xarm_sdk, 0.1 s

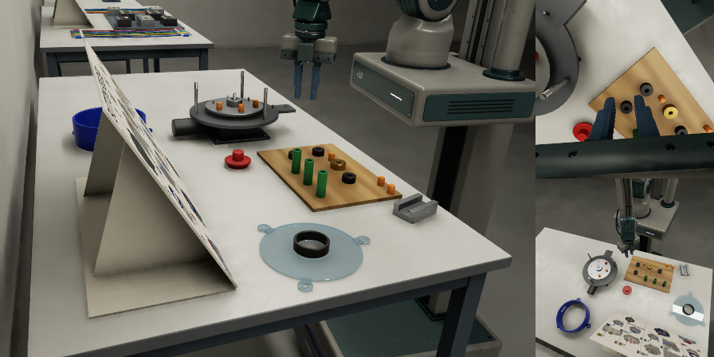R 365 85 136, 0 0 -100, -88 48 0, 23. Base. Camera 724 1112 431, -24 -87 -42, -97 25 4
arm.set_servo_cartesian([365.0, 84.7, 136.0, 179.9, -0.2, -118.7])
arm.set_gripper_position(178)
base.move(0.0, 0.0, 0.0)

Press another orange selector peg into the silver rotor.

arm.set_servo_cartesian([343.9, 126.3, 114.2, 179.8, 0.2, -110.0])
